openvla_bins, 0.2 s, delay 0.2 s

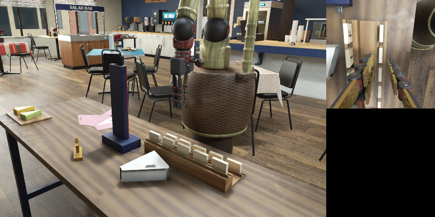R 71 -25 1006, -1 94 33, 64 -25 72, 27. Base. Camera 511, 1 -95 -32

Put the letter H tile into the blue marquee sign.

131 155 134 128 128 128 52 128 128 128
